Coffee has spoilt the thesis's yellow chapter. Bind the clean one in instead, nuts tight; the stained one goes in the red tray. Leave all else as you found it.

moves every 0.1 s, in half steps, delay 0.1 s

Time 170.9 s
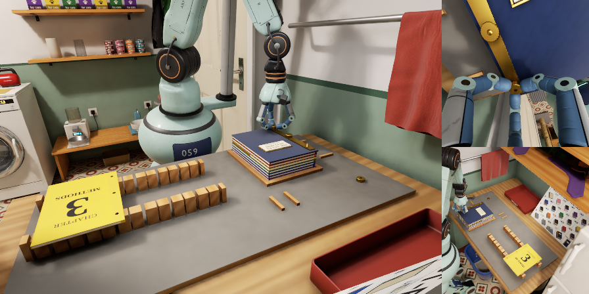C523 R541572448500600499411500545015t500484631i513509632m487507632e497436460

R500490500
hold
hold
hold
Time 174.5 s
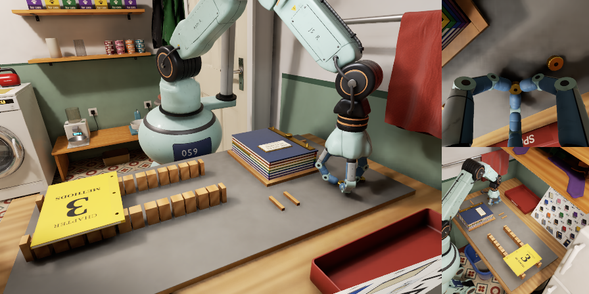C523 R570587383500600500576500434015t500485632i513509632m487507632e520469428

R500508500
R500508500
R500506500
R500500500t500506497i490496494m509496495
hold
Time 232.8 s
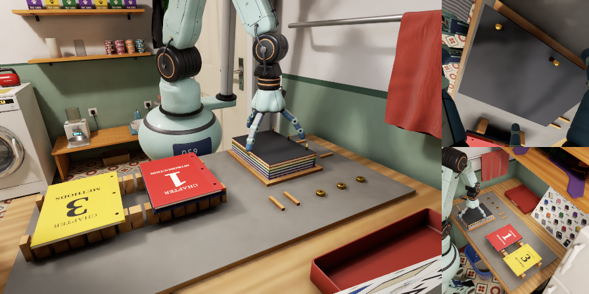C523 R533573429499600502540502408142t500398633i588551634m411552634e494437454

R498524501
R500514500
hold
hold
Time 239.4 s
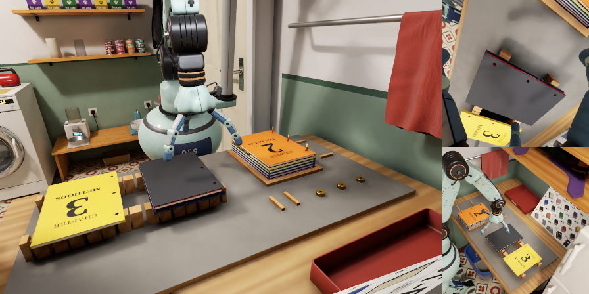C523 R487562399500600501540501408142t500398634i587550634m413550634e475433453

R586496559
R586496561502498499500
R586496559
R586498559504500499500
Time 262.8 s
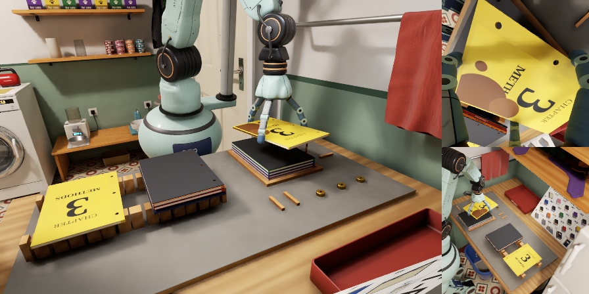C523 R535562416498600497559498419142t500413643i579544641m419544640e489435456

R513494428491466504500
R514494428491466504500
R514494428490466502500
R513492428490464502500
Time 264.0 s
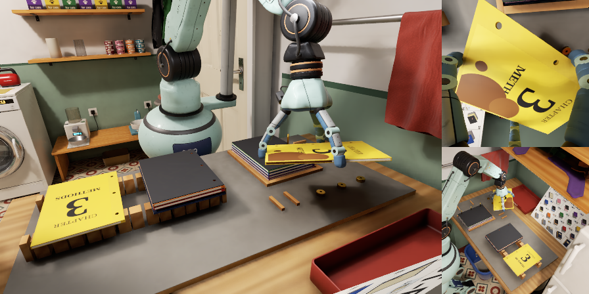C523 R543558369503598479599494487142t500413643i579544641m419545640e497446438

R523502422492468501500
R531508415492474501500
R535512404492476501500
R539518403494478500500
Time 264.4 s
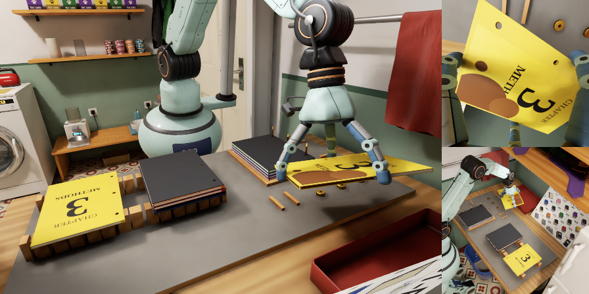C523 R549559350506596474599496510142t500413643i579544641m419545640e501454430

R544520403494478500500
R544520403494478500500
R544522403494478500500
R542522406493480498500t500509503i476494508m525493509
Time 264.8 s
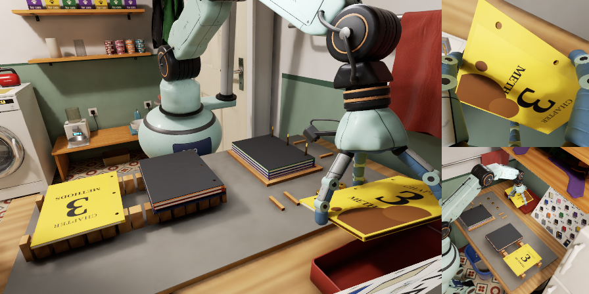C523 R558563329509596473596498527142t500413643i579544641m419545640e507471417

R540524416493480498500
R530528439494486500500
R517536461496492500500
R509540479
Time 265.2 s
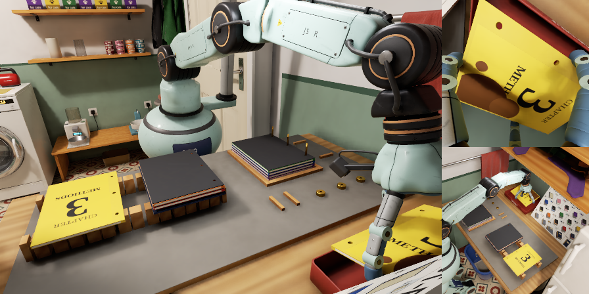C523 R565569313512595471592500539142t500414643i580545641m419545640e512498406

R506542489
R504540494
R503536497
R501520497
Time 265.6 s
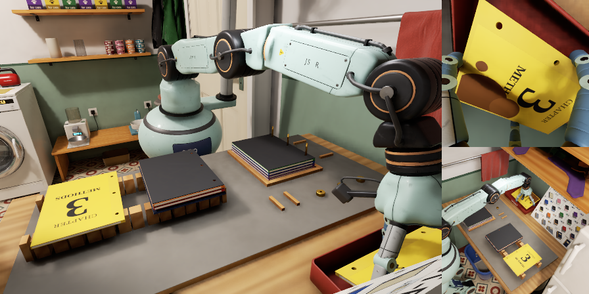C523 R565578311513595471592500540142t500414643i580545641m419545640e513511404

hold
hold
hold
R500500500t500507503m526492509
R500504500
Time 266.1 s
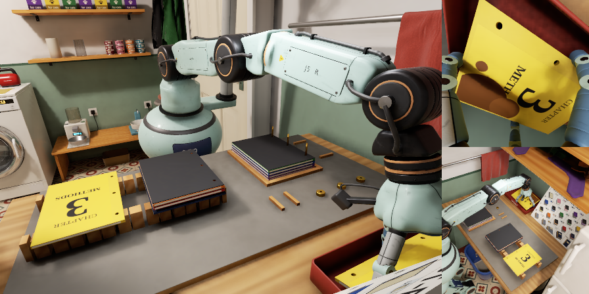C523 R566580311513595470592500540142t500414643i580545641m419545640e513513404

R500508500
R500508500
R500508500
R500508500
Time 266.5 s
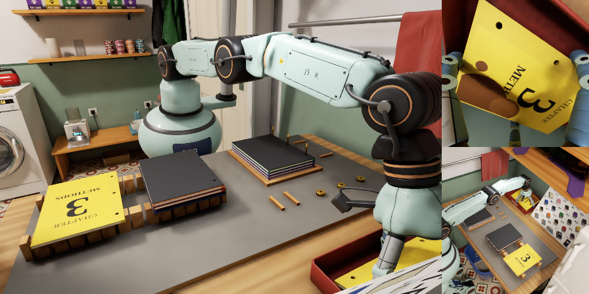C523 R566582311513595470592500540142t500413643i580545641m419545640e513514404

R500498500
R500498500i475493509m526493509
hold
hold
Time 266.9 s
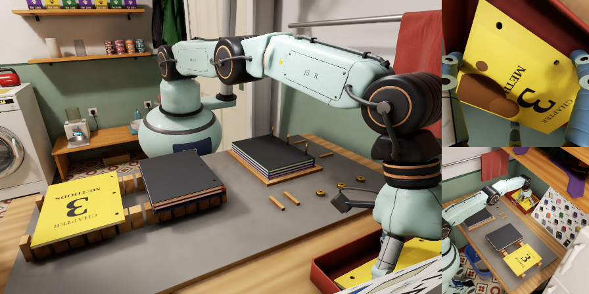C523 R565582311513595471592500540142t500413643i580545640m419545640e513514404

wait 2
R500500500t500505502i481493508m520493508
Rt500502501i493498504m507498504
Rt500499499i501500499m499500499
Rt500497498i502502498m497502498
Rt500496497i503502497m497502497
Rt500495497
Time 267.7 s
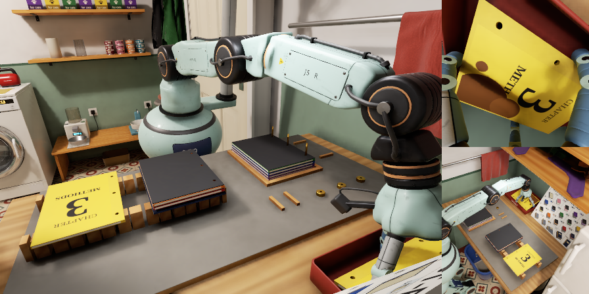C523 R565582311513595470592500540142t500412642i582546639m418546639e513514404

Rt500495497i501501499m499501499
Rt500495498i500501500
R500500500t500495498i500501500
Rt500495498
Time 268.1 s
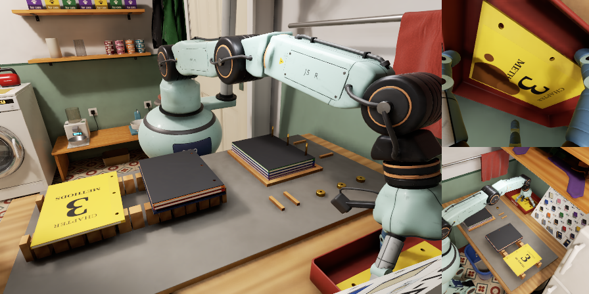C523 R566582311513595470592500540142t500407639i584547637m416548637e513514404

R500498500t500496498
R499482503t500497498
R497462508t500494495i503502497m497502497
R490436517t500493494i504503497m496503497
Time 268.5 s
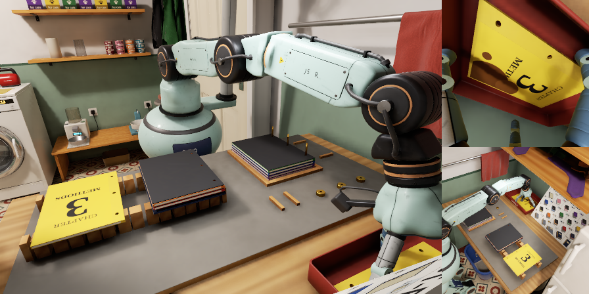C523 R566580311513595470592500540142t500403638i584548637m416548637e513512404

R484422530500504500500t500496497i504502497
R469434553504514499500t500499499
R454460574508526499500t500501501
R446472586508530499500
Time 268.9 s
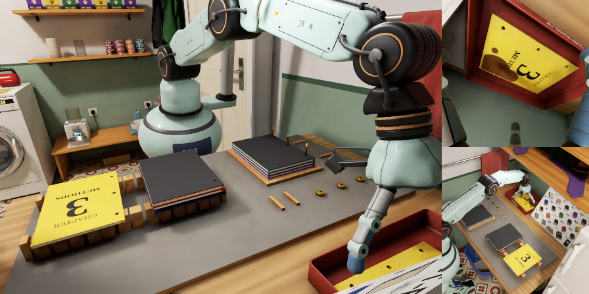C523 R562566318512595470594499535142t500397633i588550634m412551634e510487409

R445478588508530499500
R445480588509530501500
R445480588511532500500
R441480586511532500500
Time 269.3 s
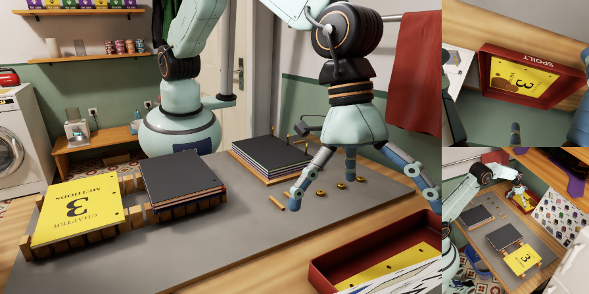C523 R550561337508596472599496513142t500398634i588550634m412551634e504464421

R440482582510532498500
R432484574510534498500
R422486565511534500500
R412490554511532500500
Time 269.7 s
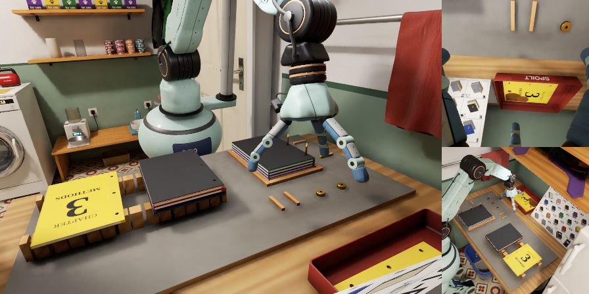C523 R537557355504597477599493489142t500398634i588550634m412551634e496449432

R405494544509530501500
R400498531508530499500
R398502519508530499500
R396506509509528501500
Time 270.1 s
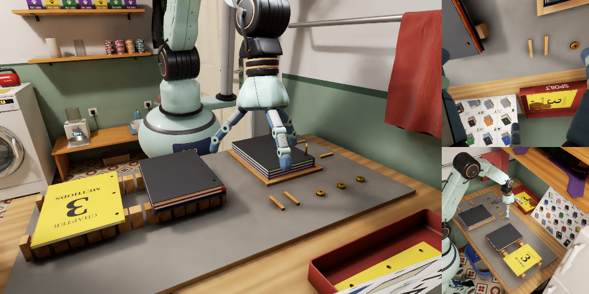C523 R517555366500598482594493466142t500398634i588550634m412551634e486441439

R394506503509526501500
R394506503508526499500
R396506502506526500500
R396506502506526500500
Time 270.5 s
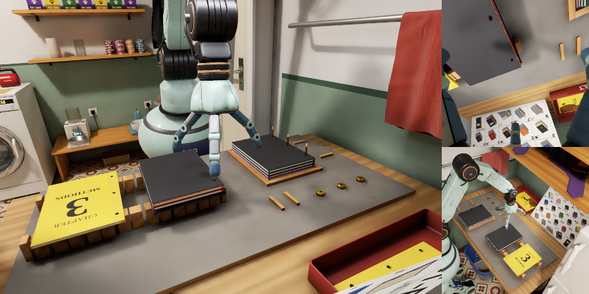C523 R494556368499599488585495447142t500398634i588550634m412551634e479439441

R396506502506526500500
R397506502506526500500
R396506502506526500500
R394506503507526502500
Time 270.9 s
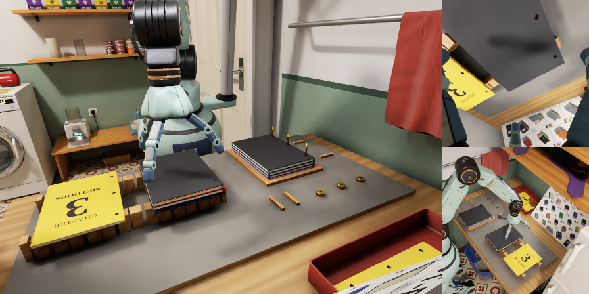C523 R471558369498600493573496431142t500398634i588550634m412551634e472439439

R394506503507526502500
R394506503504528500500
R396506502504526500500
R400506503506524500500
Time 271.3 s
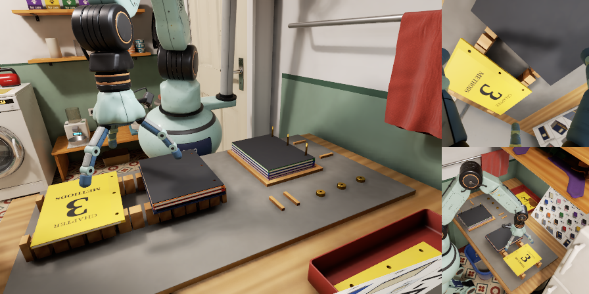C523 R448559370498600497557499418142t500398634i588550634m412551634e464440436

R404504501506524500500
R425504501504520500500
R449504501503514501500
R475502501
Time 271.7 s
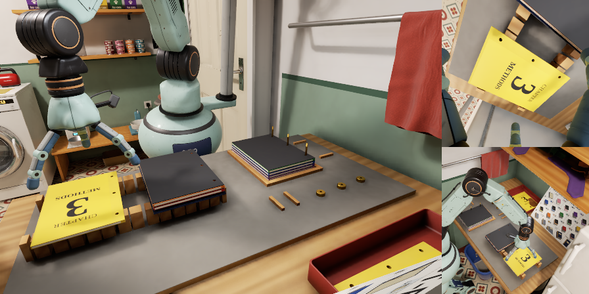C523 R428560371500600502542502409142t500398634i588550634m412551634e456443432

R492500501
hold
hold
R499520496
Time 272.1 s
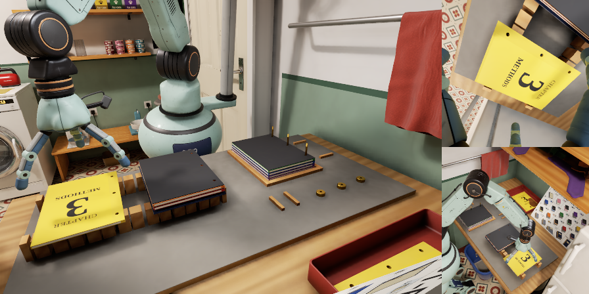C523 R425560371499600502540502408142t500398634i588550634m412551634e455444432

R497540493
R496554491
R496558489500498500500
R497548493
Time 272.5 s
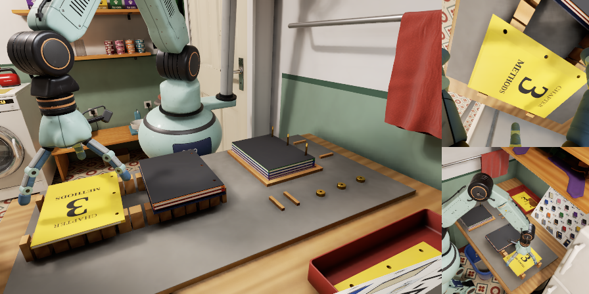C523 R424569370499600503540503408142t500398634i588550634m412551634e453447427

R499538496
R500530500
R500526500
R500514500
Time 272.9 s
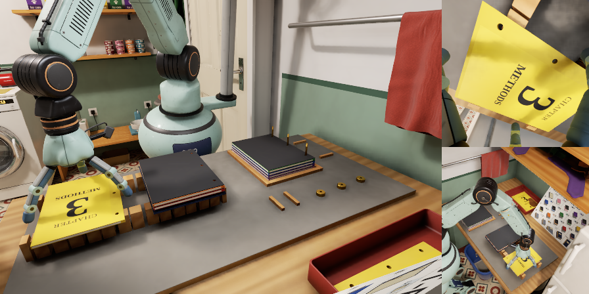C523 R424577369499600503541503409142t500398634i588550634m412551634e451452422

R500504500
hold
hold
Rt500513510i490495508m509495507
hold
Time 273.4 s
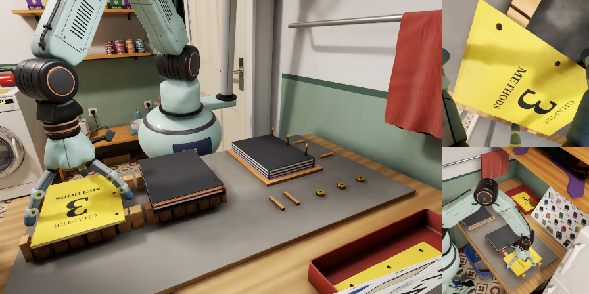C523 R424578369499600502541503409142t500399634i588550634m412551634e451453421

Rt500514509
Rt500501500i496498502m503498502
Rt500502500i492496504m508495505
Rt500507502i484491507m516491508
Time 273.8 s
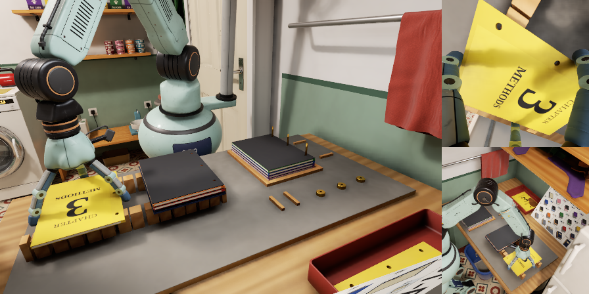C523 R424578369499600502541502409142t500411643i582547640m417547639e451453421

Rt500514505i477487509m524487510
hold
hold
Ri478490509
Rm523490509
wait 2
R500494500
R500486500500500500500i477491509
R500472500
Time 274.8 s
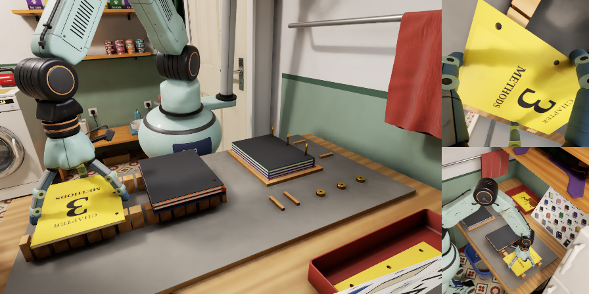C523 R424578369499600502541502409142t500414643i580544641m419545640e451452422

R500462500
R500458500
R500460500
R500474500
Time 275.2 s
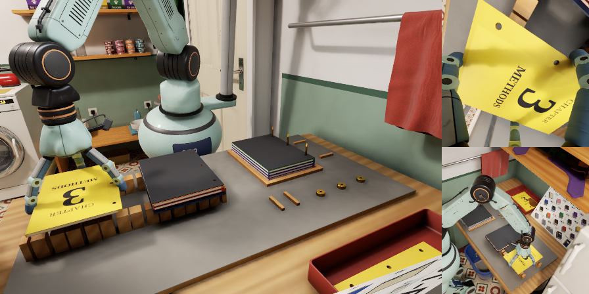C523 R424571369499600502541502409142t500414643i580544641m419545640e452449425

hold
hold
hold
hold
R518500512i476491508m523491508
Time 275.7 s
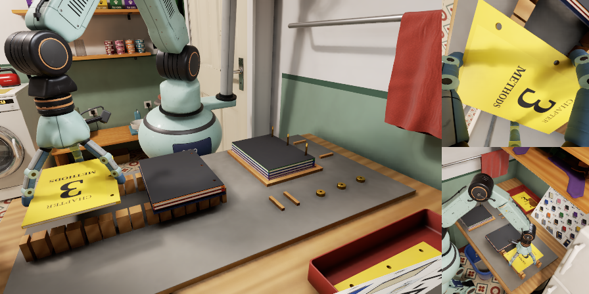C523 R424567369499600502541502409142t500414643i580544641m419545640e453448427

R539500523
R566498536
R583496547
R591498552499500498500
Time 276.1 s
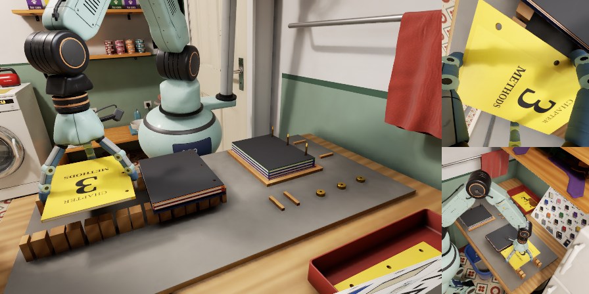C523 R432568373499600502541502409142t500414643i580544641m419545640e457445430

R595498555
R595498555
R596498557
R595498555
